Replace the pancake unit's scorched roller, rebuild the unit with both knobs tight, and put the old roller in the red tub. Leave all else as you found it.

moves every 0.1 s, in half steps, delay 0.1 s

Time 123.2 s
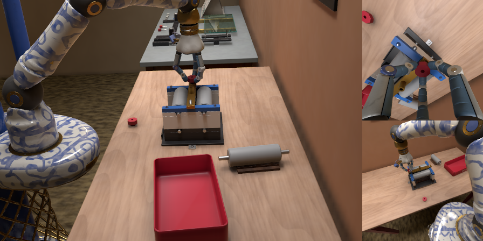C526 R500618568500600500597500526026t500479646i518510646m482511646e435542520

R500492500500388500500e515516477
R500492500500390500500e515516481
R500492500498388499500e514516483
R500490500498390499500i461479468m538478467e514516483
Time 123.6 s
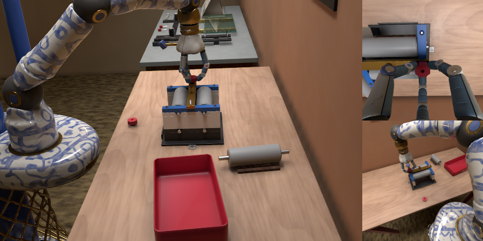C526 R500618568499600500540500592026t500479646i518510646m482511646e439546514

R499490502500394500500e513516484
R499490502500414500500e510514488
R499490502500438500500
R499490502500468500500
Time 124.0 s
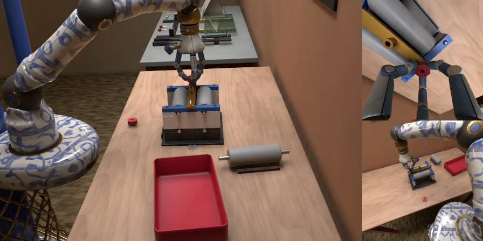C526 R500618568499600500472500596026t500479646i518511646m482511646e442549511

hold
hold
R499490502501484498500
R499490502501462498500
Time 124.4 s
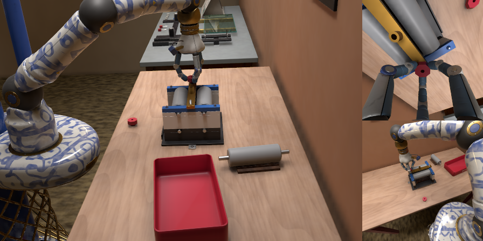C526 R500618568499600500462500592026t500479646i518511646m482511646e442550511

R499490502500436500500
R499490502498416499500
R499490502498408499500
R499490502500404500500e513520487
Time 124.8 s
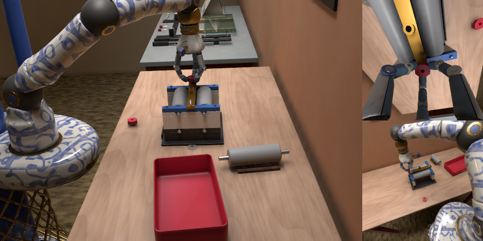C526 R500617568500600499422500563026t500479646i518511646m482511646e444552509

R499490502500404500500e514524485
R499490502500404500500
R499490502500402500500
R499490502500404500500
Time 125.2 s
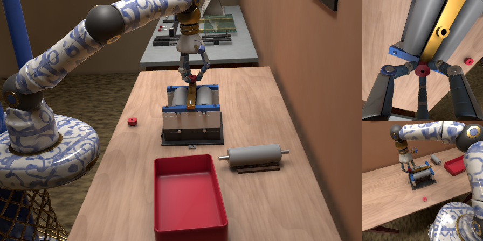C526 R500617568500600499400500498026t500479646i518511646m482511646e447557507

R499490502500404500500
R500498500500408500500e512522489
R500502500500424500500
R498502499500446500500e512526489
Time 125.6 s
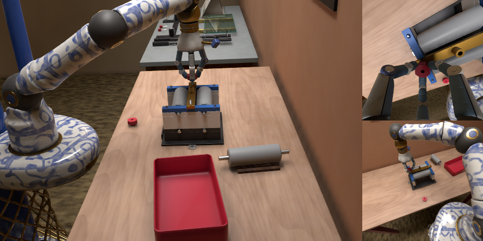C526 R500616568500600500423500436026t500480646i518511646m482511646e449561505

R498502499500472500500
Rt500529483i463480472m537479469
Rt500526485i466482476m534481473
Rt500523488i470485481m530483478
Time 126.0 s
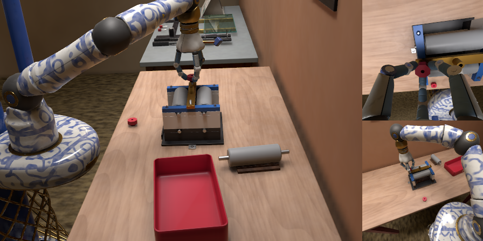C526 R500616568500600500436500423026t500479646i518511646m482511646e450563504

R500496500t500520490i473487484m527484481
R500488500t500516493i478489488m522487486e502504501
R497480501t500513495i482491491m519489489e503504502
R491478506500508500500t500511496i485493493m517491491
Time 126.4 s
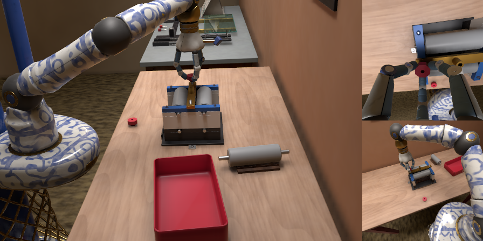C526 R500615568500600500436500423027t500479646i518512646m481511646e450564504

R478482515500518500500t500510496i487494494m515493492
R460492529500532500500t500509496i489495495m514494493
R442504541500546500500t500508497i490495496m513494494
R428514551500558500500
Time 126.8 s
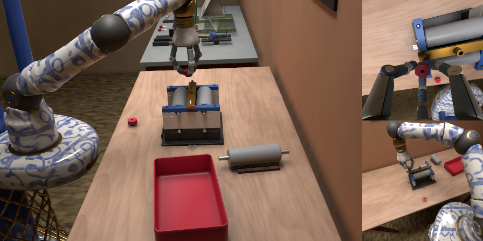C526 R494612572501600500424500436028t500478646i518512646m481511646e448559505

R418520556501564503500i488494495e487476516
R417528558501566503500t500509497m514493493e488478521
R419536557500566500500i487494495e488478526
R425548552500560500500
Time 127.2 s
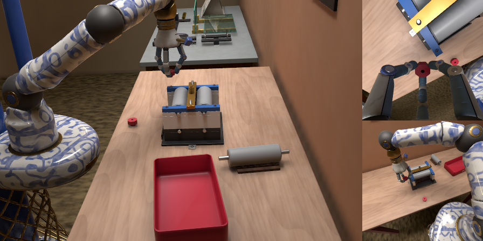C526 R477618584500600499403500476028t500479647i519511647m481512646e445554510

R434562545502554501500i488496495
R447576537502544501500m513492493
R461584527502532501500
R475586517502520501500
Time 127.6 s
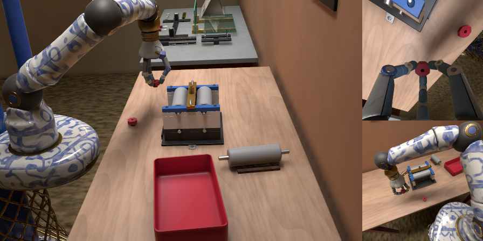C526 R464632592500600499401500512027t500479647i518511647m481512646e445553516

R486582510502512501500e521528516
R494566506500506500500e519528510
R497548501t500508497i488497496m513491494e514522507
R498530499
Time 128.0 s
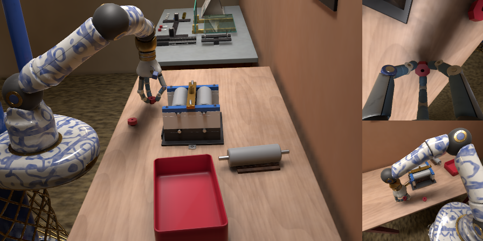C526 R462648595499600499402500520027t500479647i518511647m480512646e449559519

R500520500t500505498i492499497m509493496
R500512500m510493496
Rt500506498i491498497
Rt500507498i490497497m512492495
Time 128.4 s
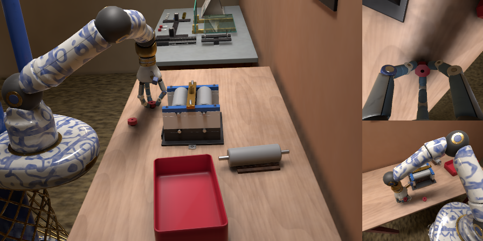C526 R462650594500600499402500520027t500479646i518511646m480512646e449559520

Rt500507497i489497496
Rt500506498i492498497m510494496
R500508500t500502499i497499499m503498499
Rt500499500i501500500m499500500
Rt500498500i501501500m499500500
Rt500498500i502501500m498501500
R500504500500500500500t500497500i502502500
Rt500493500i506504500m495503500
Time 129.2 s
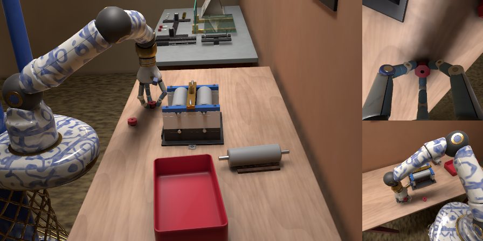C526 R462651594500600499402500520032t500476646i520512646m478513646e450560520

R500488500i505503501m495503501
R500474500m497501501
R501452498
R502430497500502500500i501500500
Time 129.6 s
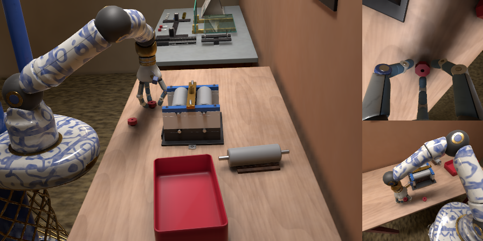C526 R462648594500600499402500520043t500470646i525515647m474515646e448557519

R510412488500508500500e475468479
R518406476500516500500e473466472
R532410459500526500500e470466466
R541420445500536500500
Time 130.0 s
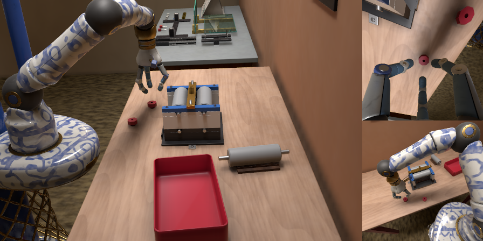C526 R464630591500600499404500528044t500470646i525515647m474515647e442550513

R550432435499542502500
R556442429499546502500
R561454425500550500500
R562462421500552500500
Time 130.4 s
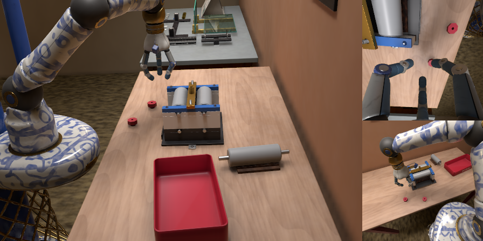C526 R475616577499600500417500556044t500470646i525515647m474515647e436544506

R563468419498552499500e485494471
R563472419498554499500
R562478421498552499500
R559486424500550500500
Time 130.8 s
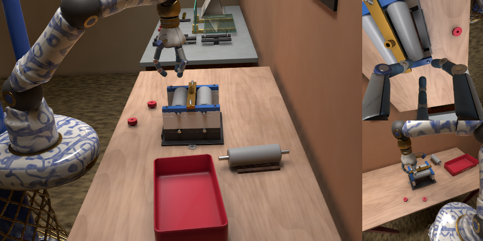C526 R488609561500600500445500583044t500470646i525515647m474515647e433543500

R548498438500540500500
R536508452498532499500
R521516471498518499500
R512518486498510499500
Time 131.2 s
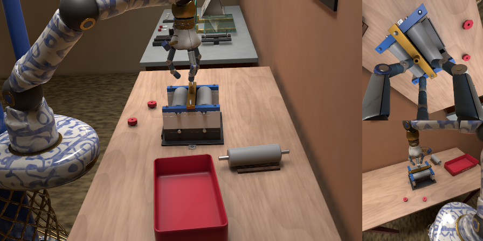C526 R498609549499600500469500595044t500470646i525515647m474515647e434545498

R506514494
R501508498
R500504500
hold
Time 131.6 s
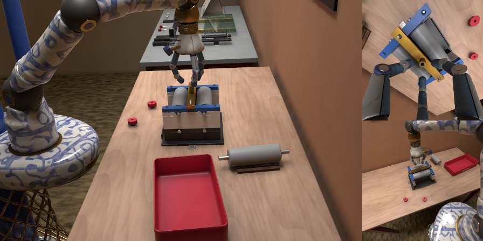C526 R499612547500600500472500596044t500470646i525515647m474515647e434545498

hold
R499506502t500504500i496497500m504498500
R500514500
R500526500t500504500i496497500m504498500
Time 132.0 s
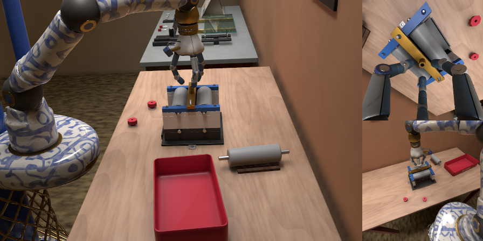C526 R499614547500600499472500596038t500473646i523513647m476514647e435546498

R500532500501498498500t500501500i499500500m501500500
R500530500t500503499i495498498m505497498
R500520500t500501500i499500500m502499500e508510491
Ri498499499m502499499e506508494
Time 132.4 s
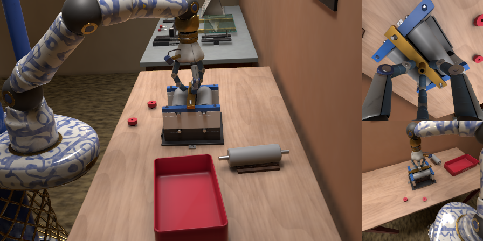C526 R499619548500600500471500596030t500475646i519511646m480512646e436547497

R500502500t500504499i495497498m505497498
Rt500499500i501500500m499500500
Rt500502500i498498500m503498500
Rt500500501i501501502m499501502
Rt500503501i498499501m502499501
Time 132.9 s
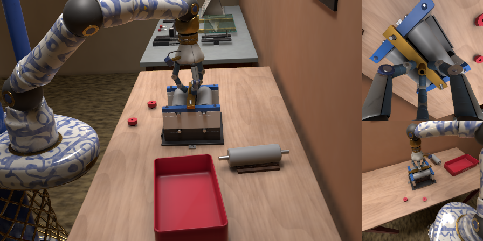C526 R499620548500600500471500596026t500477646i518510646m482510646e436548496

Rt500503501i497499501m503499501
Rt500504500i496498500m504498500
Rt500505500i496498500m504497500
Rt500505500i496497500m504497500
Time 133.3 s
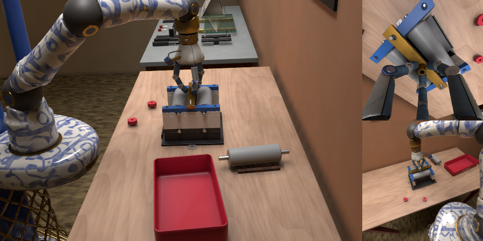C526 R499620548500600500471500596019t500482647i514509647m485509647e436548496

Rt500505500i496497500m504497500
Rt500505500i496497500m504498500
Rt500502499i498499499m502499499
Rt500507496i491494494m509495494
Rt500513493i484490489m516490489
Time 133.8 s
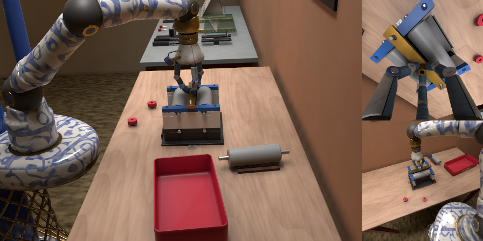C526 R499620548500600500471500596013t500485647i512508647m488507647e436548496

Rt500517491i480488486m520488487
Ri481488487m518489488
R500490500
R500482500i482488488
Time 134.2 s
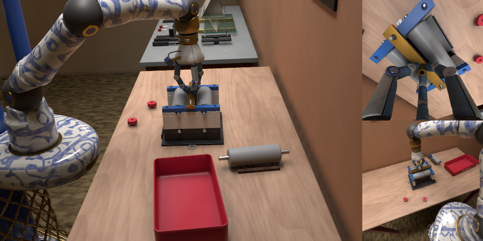C526 R499620548500600500471500596010t500485646i511507646m490506646e436547497

R500470500
R500464500
R498468499
R498476499
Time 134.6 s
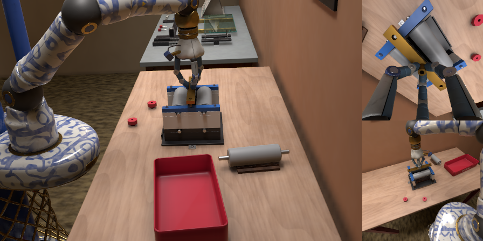C526 R499614548500600500471500596010t500485646i511507646m490506646e434546498

R501486498
R500492500
hold
R500498500
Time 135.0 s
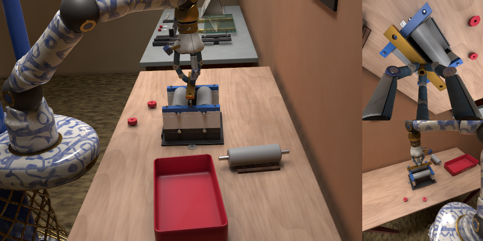C526 R499611548500600500471500596010t500485646i511507646m490506646e434545498

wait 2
Rm517488489
hold
R497498501
R489496502
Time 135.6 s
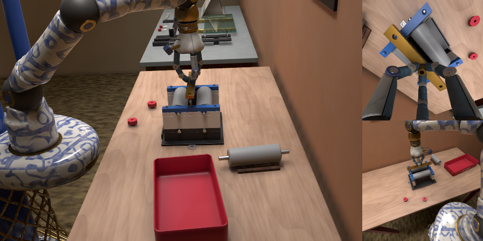C526 R499611548500600500471500596010t500485646i511507646m490506646e434545498

R476496503
R453498510
R430502516
R411508518497500501500e449462490
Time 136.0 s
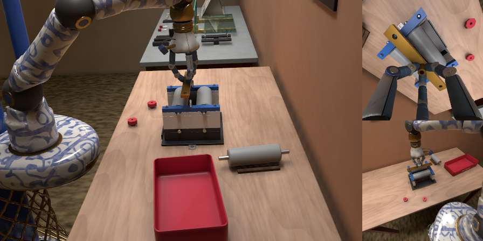C526 R492611549501600500471500596010t500485646i511507646m489506646e428540497

R403512520497500501500i483487488e445462493
R411516518497500501500e449468498
R425522515
R444544513499498502500
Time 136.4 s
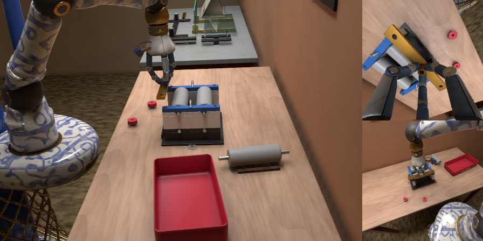C526 R473614553502600498471503596010t500485646i511506646m490506646e417533496

R457570510500498500500
R471590507
R483594503
R489596502
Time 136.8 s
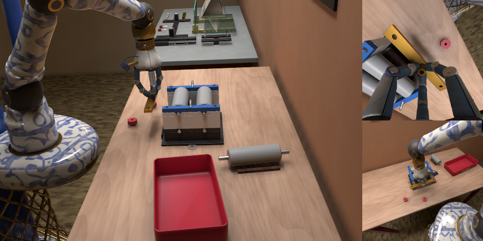C526 R465630555502600497470503595010t500485646i511506646m490506646e420534497

R493588503e546528506
R497568501t500517491m516488489e540526505
R500550500e528520504
R500532500
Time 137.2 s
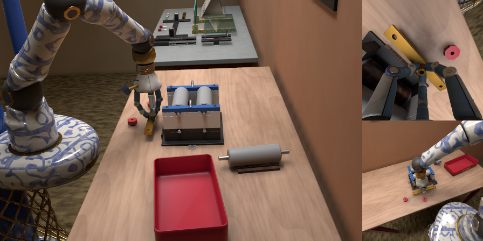C526 R464647555501600497470503595010t500485646i511506646m489506646e428540498

R500520500
R498510499
hold
R500504500i484487489
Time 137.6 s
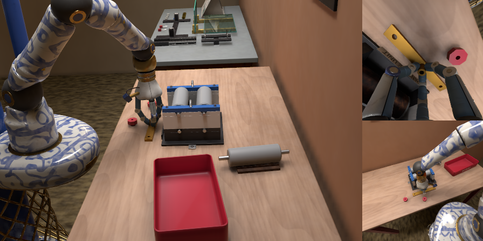C526 R464650555502600497470503595010t500485646i511506646m489506646e429540499

hold
Rt500513493i488490492m512491492
Rt500504498i496496498m504497498
R500502500t500499500i501500500m499500500
Rt500499500i501501500m499501500
Rt500499500i502501500m499501500
Rt500498500i502501500m498501500
R500500500t500494500i506503500m494504500
R500490500t500487500i513507501m487508501
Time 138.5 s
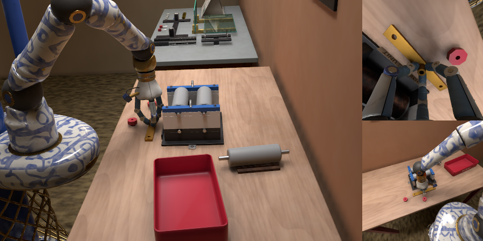C526 R464650555502600497470503595015t500483646i513507645m487507646e429540499

R500476500t500482500i515509501m482510501
R498450499t500490500i510506501m489506501
R501426498t500498500m496502500
R501406498i501500500
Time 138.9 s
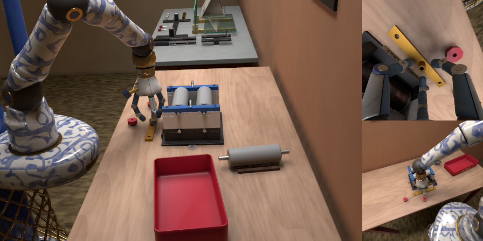C526 R464643555502600497470503595048t500467646i527515647m472516647e424537498

R504396501499502502500e455474492
R516396505499506502500e469484499
R532406514502510501500e490492508
R555430522502516501500e521506519
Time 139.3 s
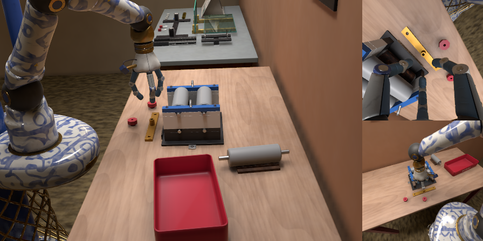C526 R466622556501600497473503596047t500468647i527515647m473516647e417532498

R574456529502520501500
R591474536502524501500
R597482538503528499500
R596490537503528499500
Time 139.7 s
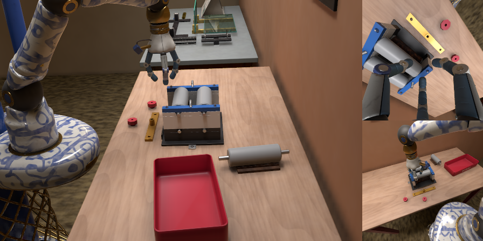C526 R482613562500600499488501599047t500468646i527515647m473516647e429539505

R588500534503526499500
R567514525501520498500
R542526516501514498500
R522528507
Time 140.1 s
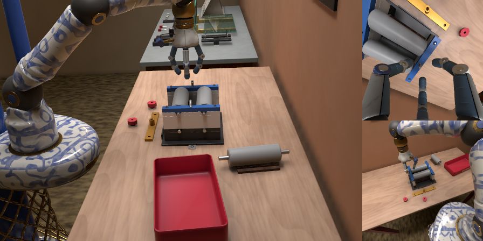C526 R498614568499600500504500600047t500468646i527515647m473516647e440547513

R508528503
R500520500
R498510499
hold
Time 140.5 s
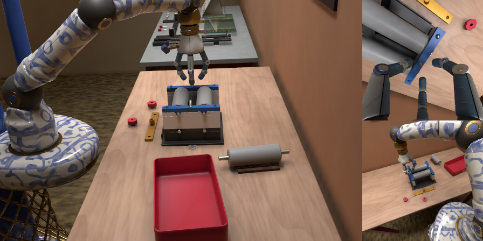C526 R500619569500600500506500600047t500468646i527515647m473516647e441548513

hold
hold
R502512501
R503526499
R503532499e511514495
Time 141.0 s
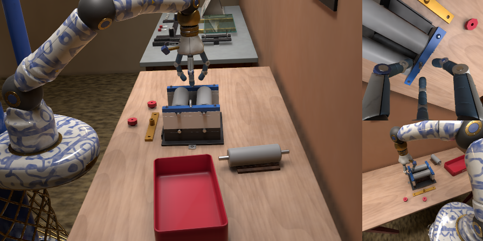C526 R500621569500600501506500600047t500468646i527515647m473516647e442549513

R500528500e511512495
R500516500
hold
hold
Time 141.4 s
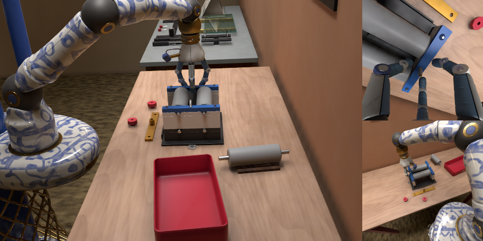C526 R500626569500600500506500600047t500468646i527515647m473516647e443551512

hold
Rt500509503i491495500m509495500
Rt500514500
Rt500516498
Rt500519494
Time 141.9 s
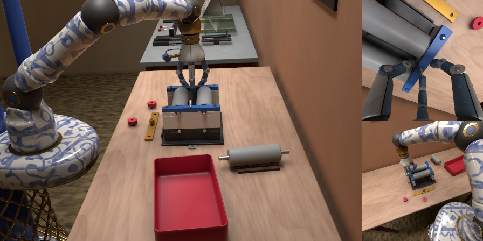C526 R500625569500600500506500600030t500479648i521512647m479512647e443551512

Rt500519493i496498499m504497499
R499500502t500519493i494495499m505495499
Rt500520492i493492498m507492498
Ri492489497m508489497
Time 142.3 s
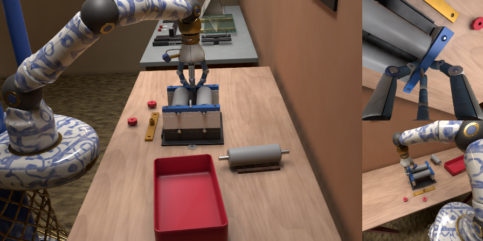C526 R500625568500600500506500600027t500484648i519514648m480514648e443551512

Ri491486494m509486495
Ri492484493m509484493
hold
hold
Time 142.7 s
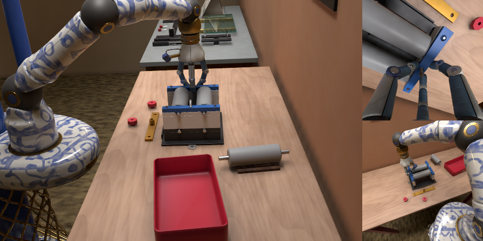C526 R500625569500600500506500600025t500482649i519512647m481512647e443551512

R499490502500500500500
R499476502
R499462502
R501454503
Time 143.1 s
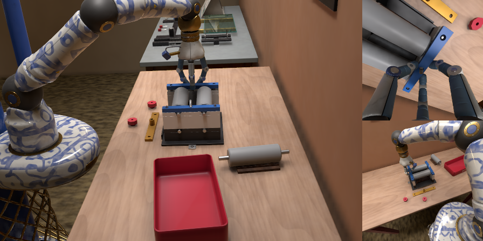C526 R500621569500600500506500600025t500482649i519511647m481511647e442549513

R501456503
R499464502
R499478502
R500488500
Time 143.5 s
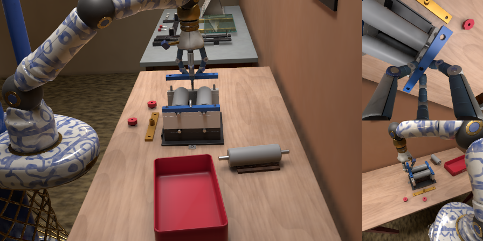C526 R500614569500600500506500600025t500482649i519511647m481511647e440547514

R500494500
hold
hold
hold
R499492504
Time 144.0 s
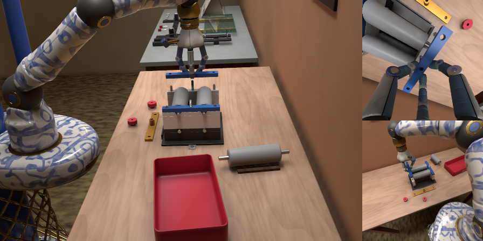C526 R500613569500600500506500600025t500482649i519511647m481511647e440547514

R496486514
R490490537497500501500
R486500558496500499500
R482516579496500499500
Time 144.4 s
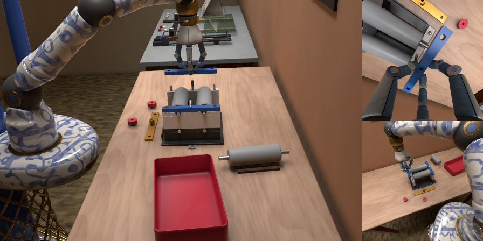C526 R499612576500600499506502600025t500482649i519511647m481511647e441548519

R478526591496502499500
R477538593e519530565
R478544591497500498500e519536563
R479554582497500498500
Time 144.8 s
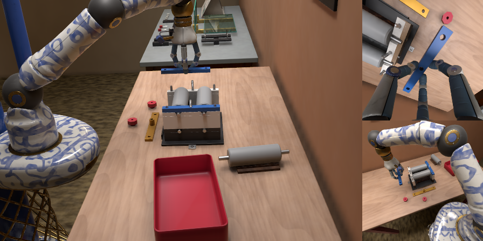C526 R494619595500600495507505600025t500482649i519511647m481511647e445554533

R481564576
R485574562498500499500
R489580550
R491582535500500500500
